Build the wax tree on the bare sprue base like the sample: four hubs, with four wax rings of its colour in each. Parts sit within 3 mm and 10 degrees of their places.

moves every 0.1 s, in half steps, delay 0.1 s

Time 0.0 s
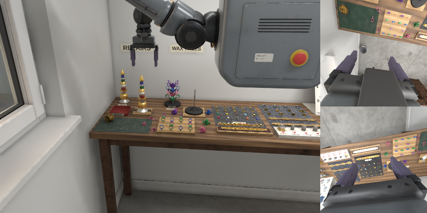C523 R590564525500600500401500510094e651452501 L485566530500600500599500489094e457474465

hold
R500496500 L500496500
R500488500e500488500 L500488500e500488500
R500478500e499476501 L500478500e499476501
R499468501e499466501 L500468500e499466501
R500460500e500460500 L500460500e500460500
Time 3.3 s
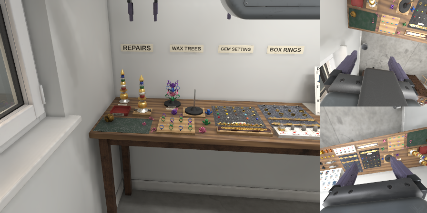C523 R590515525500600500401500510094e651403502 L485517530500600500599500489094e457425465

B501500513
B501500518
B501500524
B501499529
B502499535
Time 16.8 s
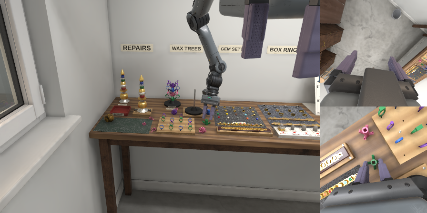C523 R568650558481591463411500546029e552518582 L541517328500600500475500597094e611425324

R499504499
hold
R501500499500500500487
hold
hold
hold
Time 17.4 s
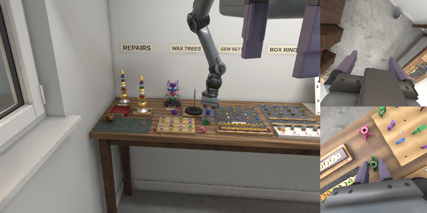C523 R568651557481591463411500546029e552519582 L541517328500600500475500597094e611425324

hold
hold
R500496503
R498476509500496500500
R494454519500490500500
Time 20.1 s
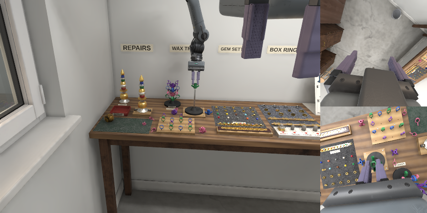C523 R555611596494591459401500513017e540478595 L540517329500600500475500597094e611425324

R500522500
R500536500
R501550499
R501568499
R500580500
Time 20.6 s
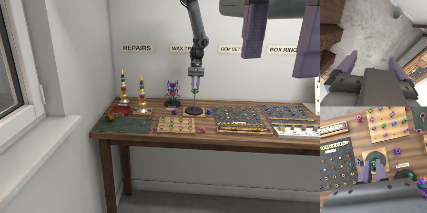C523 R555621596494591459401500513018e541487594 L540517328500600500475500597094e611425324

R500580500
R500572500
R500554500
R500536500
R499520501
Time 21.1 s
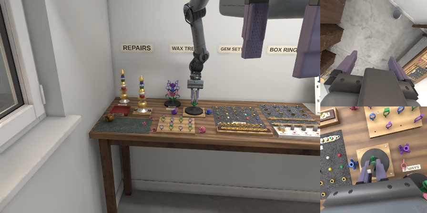C523 R555640596494591458401500513018e548508587 L540517328500600500475500597094e611425324

R500512500
hold
hold
R500502500500500500509
hold
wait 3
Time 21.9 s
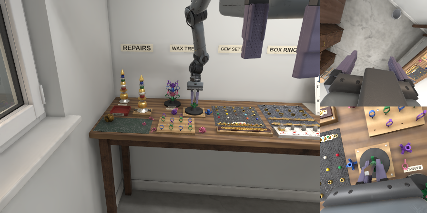C523 R555642596494591458401500513023e550512586 L540517328500600500475500597094e611425324

hold
R500500503
R504490520
R506478538
R505458548500506500500
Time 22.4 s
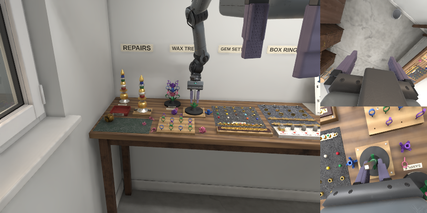C523 R556640599494591458401500513026e550512586 L540517328500600500475500597094e611425324

R506440541501512499500
R507420519503518500500
R505406494503520500500
R504406466500522500500
R503412446500522500500
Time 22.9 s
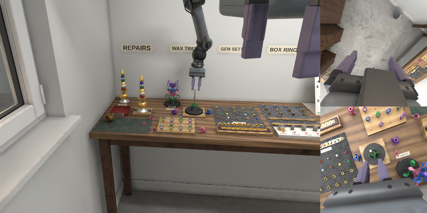C523 R558620604489592462404500527026e547495593 L540517329500600500475500597094e611425324

R506424427500522500500
R504440415500524500500
R507464403497526500500
R506486398497526500500
R506514398497526500500
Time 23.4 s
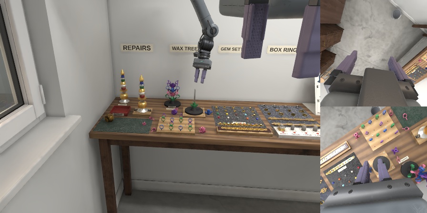C523 R559604582480592466413500549026e540473595 L540517329500600500475500597094e611425324

R505536405499524501500
R507554409499520501500
R507566418497518500500
R506574425497516500500e518590484
R505578429499512501500e520592478
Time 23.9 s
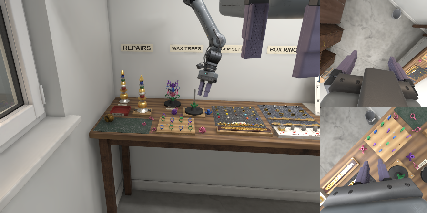C523 R560617557473591469425500566026e544487594 L540517328500600500475500597094e611425324

R502580432499510501500e523592472
R510582439500510500500
R504578445500508500500
R503568452500508500500
R497552468
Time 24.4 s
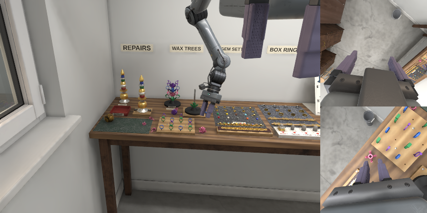C523 R561639540469591471431500572026e550511586 L541516328500600500475500597094e611425324

R498534482
R495518493
hold
R499502499
hold
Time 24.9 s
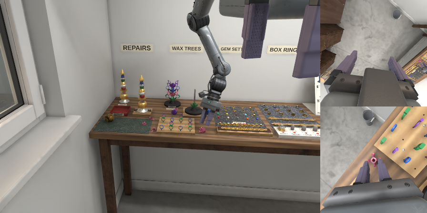C523 R561646536469591471432500573026e552519582 L541517328500600500475500597094e611425324

hold
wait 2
R496512496
R491524492
R490526491
R493520493
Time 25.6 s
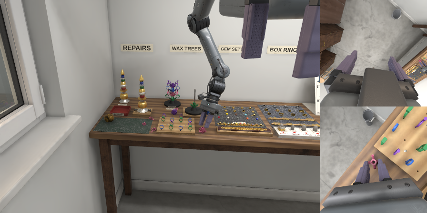C523 R559649535469591471432500573026e552521580 L540517328500600500475500597094e611425324

R497512497
hold
hold
R500500500500500500490
hold
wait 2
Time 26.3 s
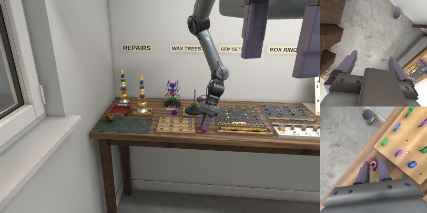C523 R559651535469591471432500573026e553523579 L540517328500600500475500597094e611425324

hold
hold
R501496501
R501476511500502500500
R500454527
R497440554500504500500
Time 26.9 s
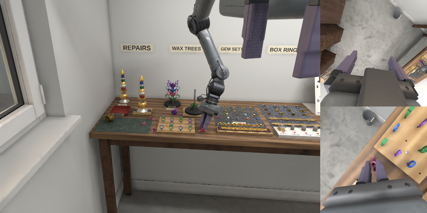C523 R559649535469591471432500574018e552521580 L541516328500600500475500597094e611425324

R495436574
R494438587500504500500
R493440591
R493442591500502500500
R493442591499504501500
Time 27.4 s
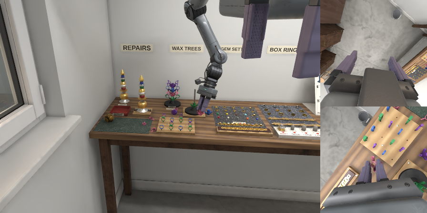C523 R558632555468591473435500576018e548503590 L541517328500600500475500597094e611425324

R495444592
R495444592500502500500
R495442592500502500500
R494444589500504500500
R495452580500504500500
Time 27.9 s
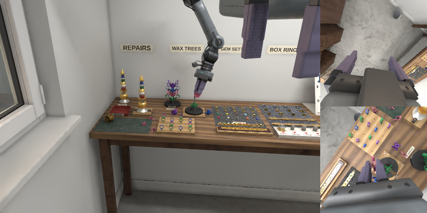C523 R556616581467591473437500577018e545487595 L540517328500600500475500597094e611425324

R495464565500504500500
R496486543
R498504523500502500500
R500510508
R500506503
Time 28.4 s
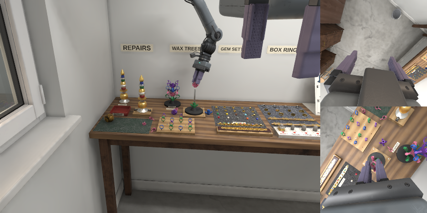C523 R555609596467591474439500579018e544483595 L540517329500600500475500597094e611425324

hold
hold
hold
R500502500
hold
hold
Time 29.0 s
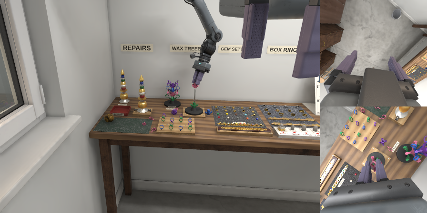C523 R555610596467591474439500579018e544484595 L540517328500600500475500597094e611425324

hold
R499506499501500501500
R499514499
R501520499
R500524500
R500538500
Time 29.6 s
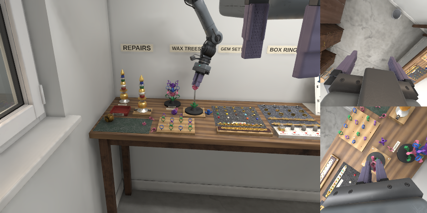C523 R555613596466591475439499579018e545486595 L540517328500600500475500597094e611425324

R500554500
R500568500
R500572500
R500558500
R500540500
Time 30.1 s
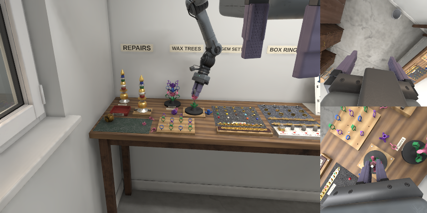C523 R555630596466591474439500579018e551500592 L541517328500600500475500597094e611425324

R500524500
R500512500e500516492
R500504500
R500504500
hold
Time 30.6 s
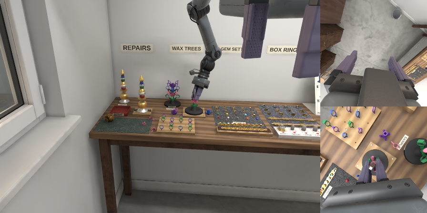C523 R555634596466591475439500579018e553506589 L540517329500600500475500597094e611425324

hold
R500504500501500499508
hold
hold
hold
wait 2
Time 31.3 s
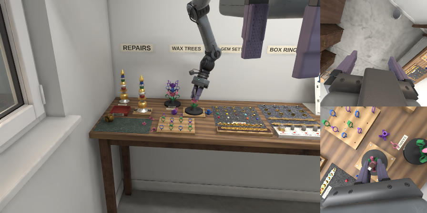C523 R555634597466591475439499579026e552506589 L540517329500600500475500597094e611425324

R513498504
R528486514
R546480520500508500500
R560480517501524499500
R573498496500538497500
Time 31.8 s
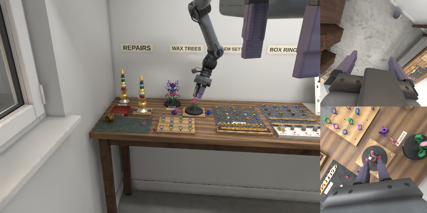C523 R560632599466591476441499581026e555505589 L540517329500600500475500597094e611425324

R577520472500548500500
R573540458500552500500
R556556462500548503500
R531558477500538503500
R509546487500524500500
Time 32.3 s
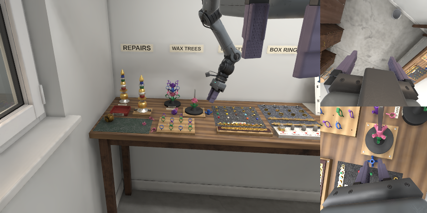C523 R579639593459591492480500598026e570514584 L540517328500600500475500597094e611425324

R493528499501510501500
R493514502
hold
R497500500
hold
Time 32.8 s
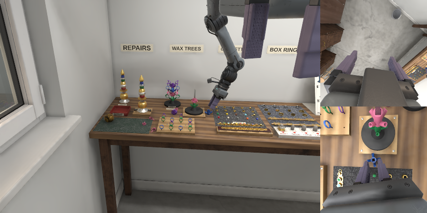C523 R580646591458590497491500600026e574520579 L541517328500600500475500597094e611425324

hold
hold
hold
R494512500499502499500
R489524498
R487526496500500500500
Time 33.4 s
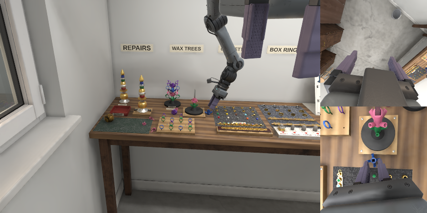C523 R579647592458591496492500600026e574520579 L541517329500600500475500597094e611425324

R490520499
R494512500
hold
hold
R499498501500500500491
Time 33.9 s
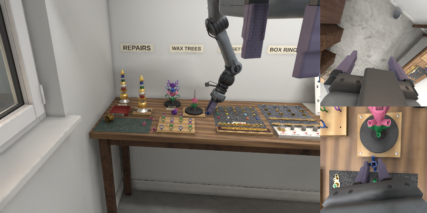C523 R577651591458591496492500600026e575523576 L541517328500600500475500597094e611425324

hold
R500500500
hold
hold
hold
R501496501
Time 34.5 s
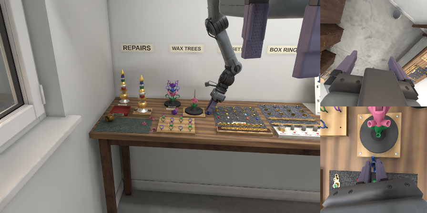C523 R577651591458591496492500600017e575523576 L540517328500600500475500597094e611425324

R503476506500502500500
R505454513500506500500
R507434531500508500500
R507422546500508500500
R491416554500510500500
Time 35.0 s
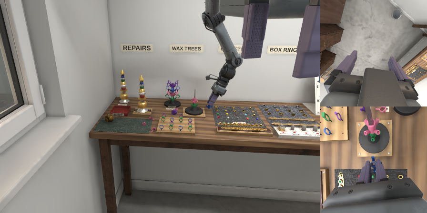C523 R579640596458591498496500600017e572516582 L540516328500600500475500597094e611425324

R473416548500510500500
R453418533500510500500
R441422517500510500500
R433428493499508501500
R434436475499508501500
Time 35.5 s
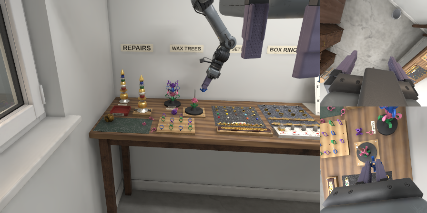C523 R568617605458591503506499600017e558495593 L540517329500600500475500597094e611425324

R442454463500508500500
R454472461500508500500
R476492470499506501500
R489508485499504501500
R497512494
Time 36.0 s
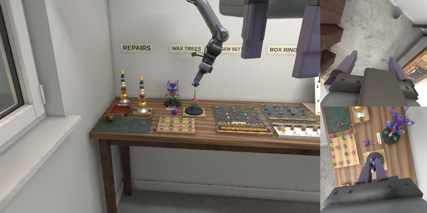C523 R556608597458591506513500599017e546482596 L540517328500600500475500597094e611425324

R499508499
hold
hold
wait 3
R500508500
R500516500
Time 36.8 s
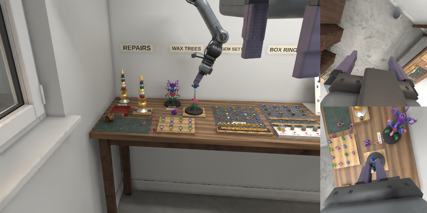C523 R555610596458591506513500599017e547484595 L540517328500600500475500597094e611425324

R500522500
R500526500
R500540500
R500554500
R500550500
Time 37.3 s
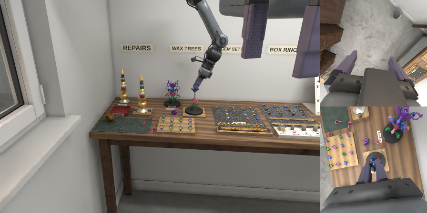C523 R555617596458590506513500599018e550489595 L540517329500600500475500597094e611425324

R500538500
R500524500e500520494
R500514500
R500506500
hold
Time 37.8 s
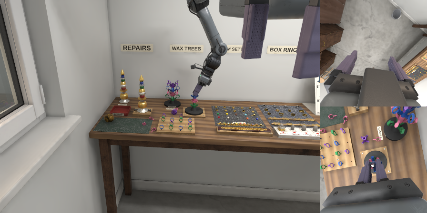C523 R555626596458590505513500599018e552497593 L540517329500600500475500597094e611425324

hold
R500502500499502499508
hold
hold
hold
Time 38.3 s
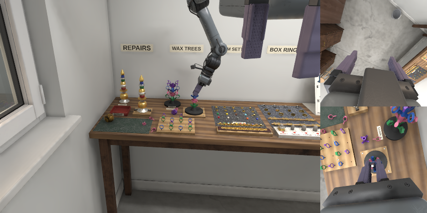C523 R555627596458591505514501599025e552497593 L540517328500600500475500597094e611425324

R503500500
R521490498
R538480494
R542478484498508496500
R528486469494520492500
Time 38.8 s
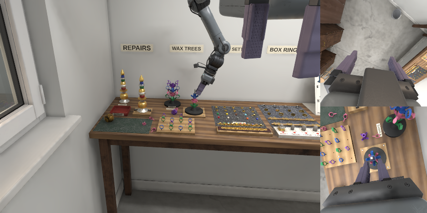C523 R561624595459591505515501599026e553496593 L541517329500600500475500597094e611425324

R502500448489526488500
R473512432489530485500
R443520435489534485500
R422526449489536485500
R411530479492534485500
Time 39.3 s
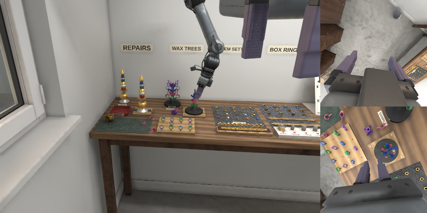C523 R555626580472596507542506591026e548492594 L541517328500600500475500597094e611425324

R408532509495532485500
R412534534495532485500
R421540545494530486500
R436546547495528487500
R450548541499526489500
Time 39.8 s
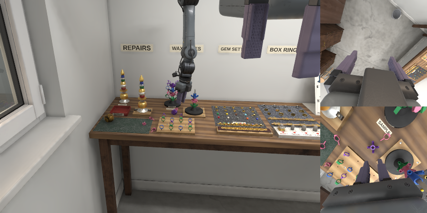C523 R531636586486599507568504574026e541491593 L540517329500600500475500597094e611425324

R467542527500520492500
R486532512500512494500
R497520506
hold
R501502501500500500500
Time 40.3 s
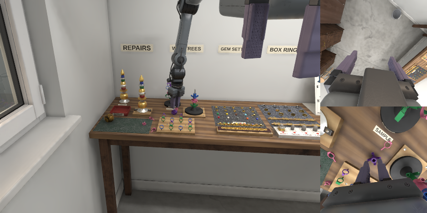C523 R525645591493599508577500564026e540500590 L541517328500600500475500597094e611425324

hold
R501502499
hold
hold
hold
R499514501
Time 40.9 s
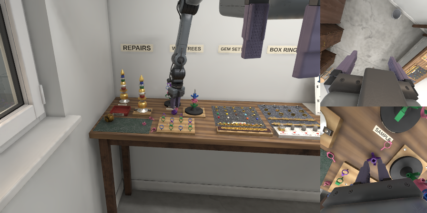C523 R525645591493599508577500564026e540501590 L540517328500600500475500597094e611425324

R497526503
R499528501
R499522501
R499512501
hold
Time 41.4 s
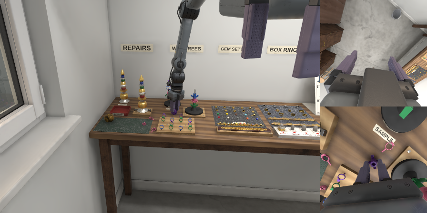C523 R525651592493599508577500564026e541506587 L540517328500600500475500597094e611425324

hold
R500500500500500500491
hold
hold
hold
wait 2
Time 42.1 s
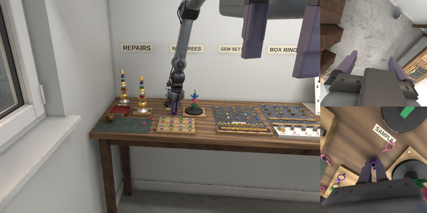C523 R525651592493599508577500564018e541507587 L540517328500600500475500597094e611425324

R501496501
R504476501
R509454502500502500500
R520432505
R534418504500502500500
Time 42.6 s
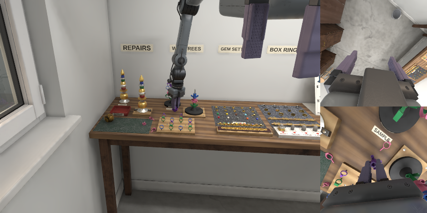C523 R526644592493599508577500563018e541501589 L540517328500600500475500597094e611425324

R543412506
R547412508
R553414507500502500500
R557418509
R561426510
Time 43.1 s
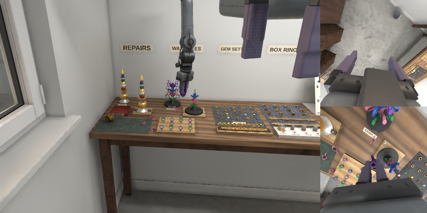C523 R539620594493599509578500562018e537477594 L540517328500600500475500597094e611425324

R564436510499502499500
R561454510
R551476509500502500500
R531500504
R514516499
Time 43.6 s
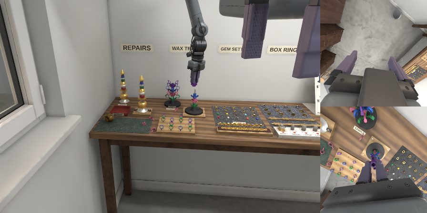C523 R555607596494599509579499561018e534466594 L541517329500600500475500597094e611425324

R504514501
R501506501
R499502501
hold
R500502500
hold
